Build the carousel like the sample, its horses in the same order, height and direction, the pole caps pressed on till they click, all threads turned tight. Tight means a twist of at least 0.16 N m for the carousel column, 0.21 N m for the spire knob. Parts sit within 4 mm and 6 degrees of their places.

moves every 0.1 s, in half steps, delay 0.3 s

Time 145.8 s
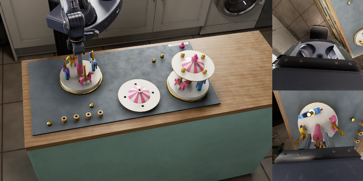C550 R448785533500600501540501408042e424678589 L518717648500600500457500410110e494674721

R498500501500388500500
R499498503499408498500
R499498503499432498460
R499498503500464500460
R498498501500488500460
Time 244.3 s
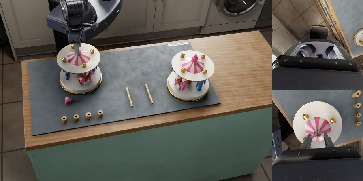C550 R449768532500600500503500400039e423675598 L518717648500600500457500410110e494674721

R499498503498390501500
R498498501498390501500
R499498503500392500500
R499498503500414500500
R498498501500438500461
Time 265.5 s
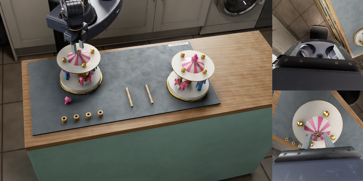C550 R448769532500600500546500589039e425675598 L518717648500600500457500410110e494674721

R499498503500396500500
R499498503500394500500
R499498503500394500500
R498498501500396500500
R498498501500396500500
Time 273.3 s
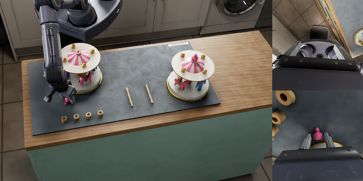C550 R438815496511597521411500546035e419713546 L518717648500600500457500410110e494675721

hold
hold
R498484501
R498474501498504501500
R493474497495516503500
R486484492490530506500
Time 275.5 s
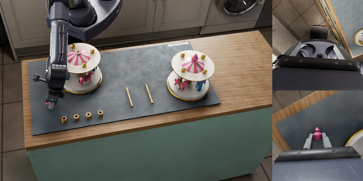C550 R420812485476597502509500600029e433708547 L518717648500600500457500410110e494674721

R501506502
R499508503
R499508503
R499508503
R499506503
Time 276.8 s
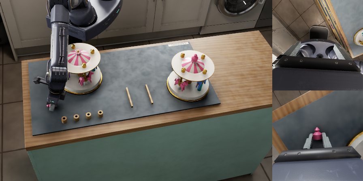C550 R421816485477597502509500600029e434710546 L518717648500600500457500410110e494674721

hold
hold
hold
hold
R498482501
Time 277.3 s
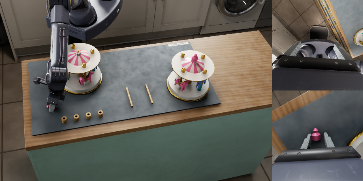C550 R421816485477597502509500600040e434710546 L518717648500600500457500410110e494674721

R498466501
R499454503501500497500
R499454505500500493512
R499470503497500476500
R499490503496500455500
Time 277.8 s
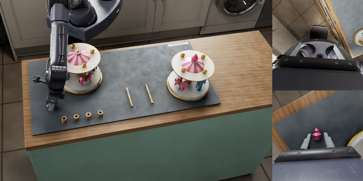C550 R421813485477597502509500600040e433709547 L518717648500600500457500410110e494674721

R498498504495500430500
R498496501492500411500e376528512
R496490500492500406500
R496486500491500412500
R498486501491500435500
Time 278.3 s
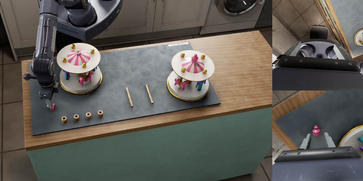C550 R421807485509600500508499600051e421705551 L518717648500600500457500410110e494674721

R497490502496502458500
R499494503499502479500
R499498503499500494500
hold
hold
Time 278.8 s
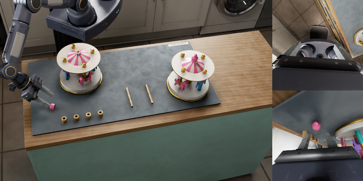C550 R420804485569572494509500600052e396719552 L518717648500600500457500410110e494674721

hold
hold
R501500502
hold
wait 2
R502510499500502500500
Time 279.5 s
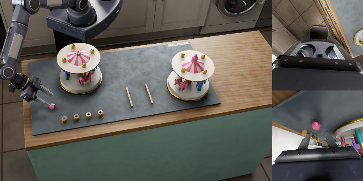C550 R420804485571571493509501600052e395720552 L518717648500600500457500410110e494674721

R505524497
R503536498
R500542500
R499536503
R499522503
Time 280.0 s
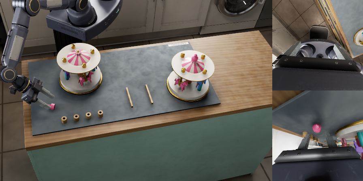C550 R421808484571571493510500600052e395721551 L518717648500600500457500410110e494674721

R501510502
hold
hold
R499498503500500500460
R499498503500500500460
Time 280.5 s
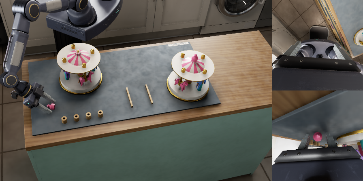C550 R421816484571571493510501600052e394727549 L518717648500600500457500410110e494674721

R499498503500500500460
hold
hold
R499498503500500500461
hold
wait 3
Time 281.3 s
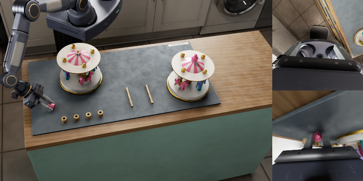C550 R421816484570571493510500600028e394727549 L518717648500600500457500410110e494674721

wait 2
R501482502501500502500
R501470502500500507500
R499472503503500528500
R498486504506500552500
R495498503509498579500
R492506502510498597500e622440493
R489504502509500602500e633466487
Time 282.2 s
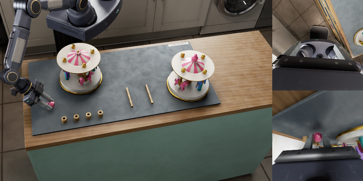C550 R421812484564577494510500600028e398721550 L518717648500600500457500410110e494674721

R487500501507498604500
R488498500508498601500
R491498501507500596500
R493494500505500577500
R497494502504498552500
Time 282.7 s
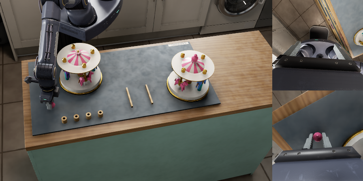C550 R418813485485599502509499600028e430709547 L518717648500600500457500410110e494675721

R498496504501498525500
R499498503501500509500
hold
hold
hold
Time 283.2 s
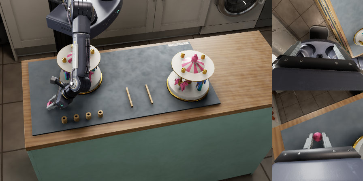C550 R417812484432574506508500600028e455720543 L518717648500600500457500410110e494675721

R499502503501500497500
R499504503500500496500
R499506503499500494500
R501506502499500494500
R499508503500500496500
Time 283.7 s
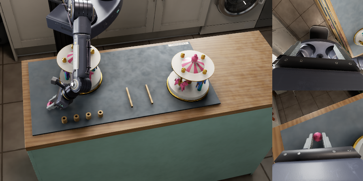C550 R417813484432573507509499600028e455721542 L518717648500600500457500410110e494675721

R499508503
R499510503
R499510503
hold
R499498503
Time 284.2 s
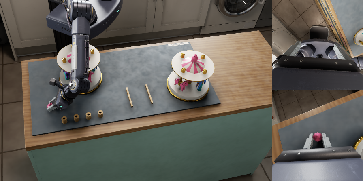C550 R417815484435576506509499600028e454721542 L518717648500600500457500410110e494675721

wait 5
R498498501500500500512
hold
hold
R499498503
hold
hold
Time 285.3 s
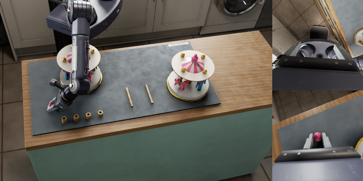C550 R417816484435576506509499600028e454722542 L518717648500600500457500410110e494675721

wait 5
R498496504
hold
hold
R498496501
R498484501
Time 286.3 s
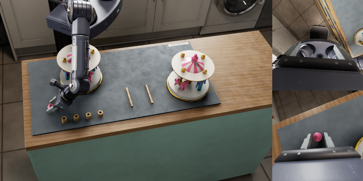C550 R417816484435576506509499600040e454722542 L518717648500600500457500410110e494675721

R499470503
R499452503
R499442503499500498506
R499454503498496489500
R500474500500488477500
R500496500501478455500
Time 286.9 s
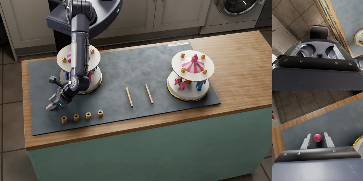C550 R417810484435576506509499600040e453718543 L518717648500600500457500410110e494675721

R503506501502472438500
R502504503503468432500
R504500502506468433500
R504496502506476449500
R504496502505484469500
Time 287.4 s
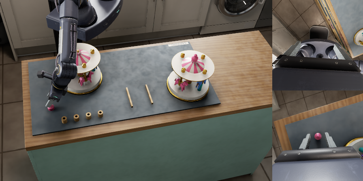C550 R418805484461592499494498600046e440706549 L518717648500600500457500410110e494675721

R504498502502492485500
hold
hold
hold
hold
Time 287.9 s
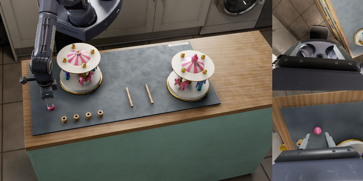C550 R419805484500600499474501597046e424704551 L518717648500600500457500410110e494675721

R499512503
R499528503
R499542503
R498544501
R498538504
R499524503
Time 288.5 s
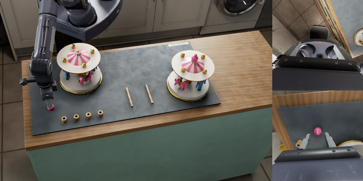C550 R419808484500600500474500597046e424706550 L518717648500600500457500410110e494675721

R499512503
hold
hold
R499496503500500500460
R499498503500500500460
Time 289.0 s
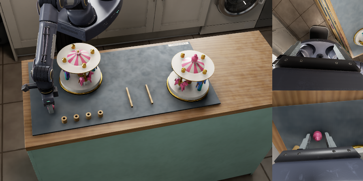C550 R419817484500600500474500597046e424710547 L518717648500600500457500410110e494675721

R499498503500500500460
hold
hold
R499498503500500500468
hold
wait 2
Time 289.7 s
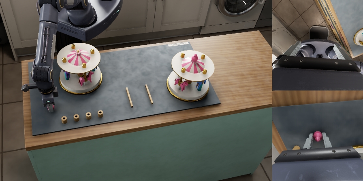C550 R418817484500600500474500597029e424711547 L518717648500600500457500410110e494675721

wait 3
R499486503
R499470503
R501444506500494500500e495472522
R507424515500484500500e494458532
R516406530500464500500e497442549
R526398547500440500500
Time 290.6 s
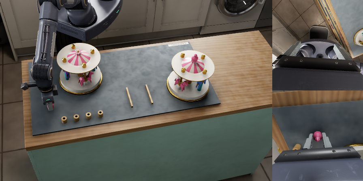C550 R419813484500600500474500596029e424709548 L518717648500600500457500410110e494675721

R539394563500418500500
R542396573502406499500
R545392578502398499500
R545398578503400501500
R547408577501398502500
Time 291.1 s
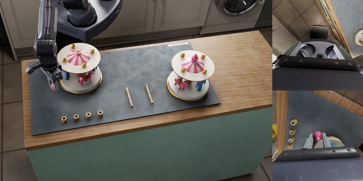C550 R426787496500600499429501570029e423693563 L518717648500600500457500410110e494675721

R544424576500400500500
R545448578502398499500
R547472577502400499500
R543488570502408499500
R535496561500420500500
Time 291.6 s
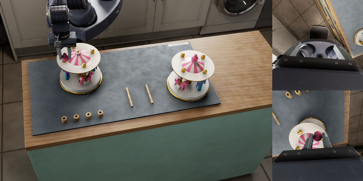C550 R438763516500600499402500482029e423678587 L518717648500600500457500410110e494675721

R525500545500440500500
R515498528500464500500
R506498513502484499500
hold
hold
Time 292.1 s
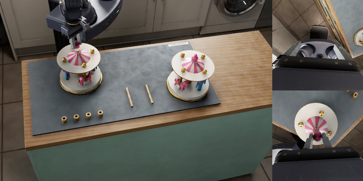C550 R448760532500600500439500421029e423675600 L518717648500600500457500410110e494675721

R499498503500500500500
R499500503
R499502503
R498504501
R498506501498500501500
R500506500
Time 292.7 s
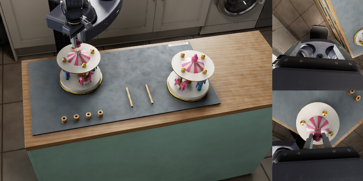C550 R448760533500600500443501418029e422675601 L518717648500600500457500410110e494675721

R501508502
R499508503
R499510503
R498510501
R498510501
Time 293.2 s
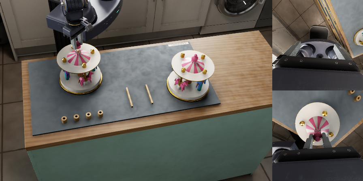C550 R449763532500600500443500418029e422675600 L518717648500600500457500410110e494675721

R499510503
R499510503
R498508501
R498508501
R499510503
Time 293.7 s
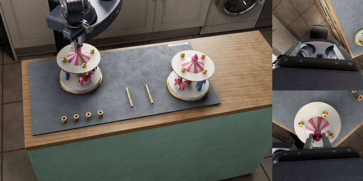C550 R449766532500600500443500418029e422675599 L518717648500600500457500410110e494675721

R499510503
R499508503
R499504503
hold
hold
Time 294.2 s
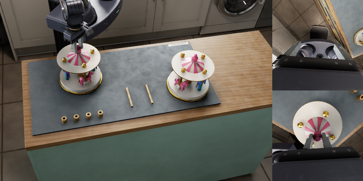C550 R448769532500600500443500418029e423675598 L518717648500600500457500410110e494675721

R498502501500524500500
R498502501500552500500
R498502501500582500500
R498502501500604500500
R498504501500614500500
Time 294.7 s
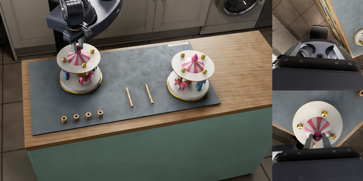C550 R448769532500600500433500426029e423675598 L518717648500600500457500410110e494675721

R498504501500618500500
R499504503500618500500
R499504503500618500500
R499504503500618500500
R499504503500616500500
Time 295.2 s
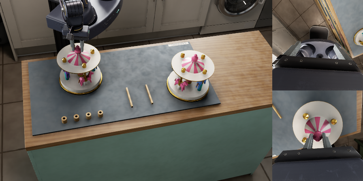C550 R448769532500600500401500514029e423675598 L518717648500600500457500410110e494675721

R499504503500616500500e509498499
R499504503500618500500
R499504503500614500500
R499504503500618500500
R499504503500618500500
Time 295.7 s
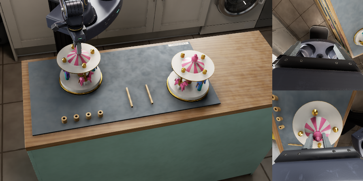C550 R448769532500600500466500594029e424675598 L518717648500600500457500410110e494675721

R499504503500610500500
R499504503500594500500
R499504503500570500511
R499502503500536500500
hold
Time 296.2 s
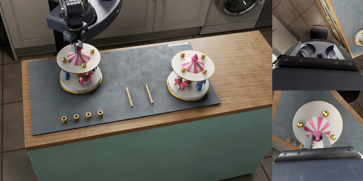C550 R448769533500600500565500576029e424675598 L518717648500600500457500410110e494674721

hold
R500502500
hold
hold
R499498503
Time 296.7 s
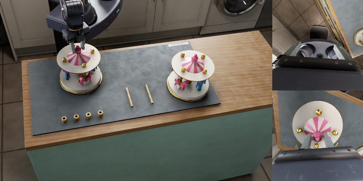C550 R448770533500600500581500559040e425675598 L518717648500600500457500410110e494675721

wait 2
R499498503500476500500
R499498503500448500500
R498498501500418500500
R498500501500396500500
R499500503500382500500
R499498503500380500500
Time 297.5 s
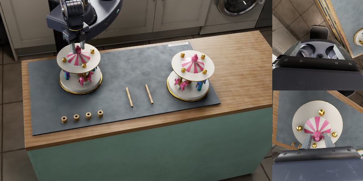C550 R448770533500600500568500573040e424675598 L518717648500600500457500410110e494674721

R499498503500384500500
R498498501500384500500
R497500502500382500500
R499498503500380500500
R499498503500382500500
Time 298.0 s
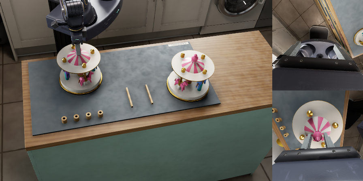C550 R448770533500600500470500596040e424675598 L518717648500600500457500410110e494674721

R498498501500382500500
R498500501500382500500
R499500503500384500500
R499498503500384500500e505500501
R499498503500384500500
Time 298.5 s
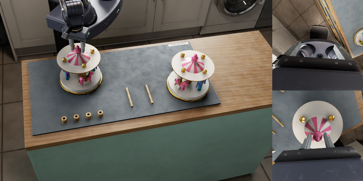C550 R448770533500600500401500516040e423675598 L518717648500600500457500410110e494674721

R498498501498382501500
R499498503500384500500
R499498503500382500500
R498498501500384500500
R498500501500384500500
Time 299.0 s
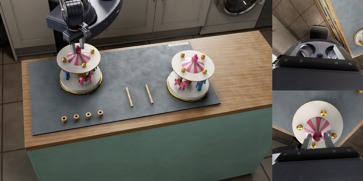C550 R448770532500600500441500419040e423675598 L518717648500600500457500410110e494675721

R499500503500380500500
R499498503499380498500
R498498501499384498500
R499498503500384500500
R499498503498386501500
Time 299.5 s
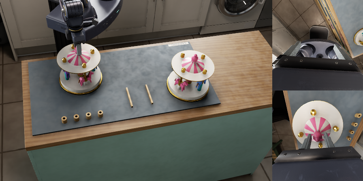C550 R448770533500600500547500412040e422675597 L518717648500600500457500410110e494675721

R499498503500408500500
R499498503500432500460
R500500500499466498500
R498500501499488498500
R499498503500498500500
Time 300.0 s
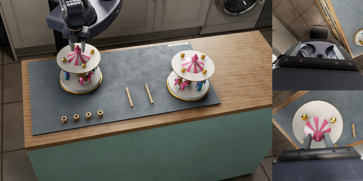C550 R448770533500600500600500495040e422676597 L518717648500600500457500410110e494675721

hold
hold
R498498501500504500500
R498498501500526500500
R499498503500552500500
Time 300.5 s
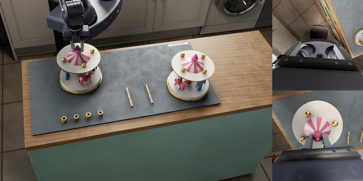C550 R448770533500600500599500511029e422676597 L518717648500600500457500410110e494675721

R499498503500580500500
R498498501500606500500
R498498501500618500500
R499498503500616500500
R499498503500616500500
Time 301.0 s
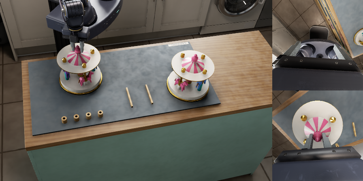C550 R448770533500600500597500475028e422676597 L518717648500600500457500410110e494675721

R498498501500620500500
R498498501500618500500e508498502
R499498503500618500500
R499498503500620500500
R499498503500616500500
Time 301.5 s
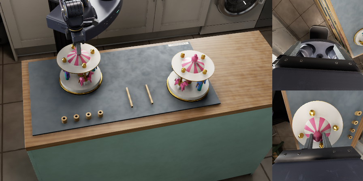C550 R448770532500600500521500402028e422676597 L518717648500600500457500410110e494675721

R499498503500618500500
R499498503500618500500
R499498503500616500500
R499498503500620500500
R499498503500618500500
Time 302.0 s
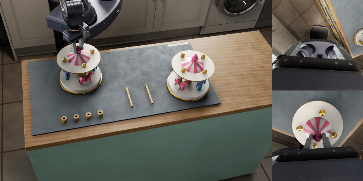C550 R448770532500600500421500438028e423675598 L518717648500600500457500410110e494675721

R499498503500618500500
R499498503500616500500
R499498503500618500500
R499498503500618500500
R499498503500618500500
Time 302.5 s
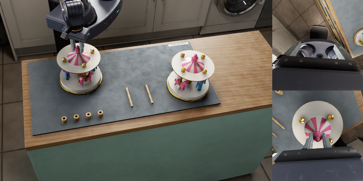C550 R448770532500600500409500542028e423675598 L518717648500600500457500410110e494675721

R499498503500618500500
R499498503500616500500
R499498503500616500500e509498504
R499498503500614500500
R499498503500594500500
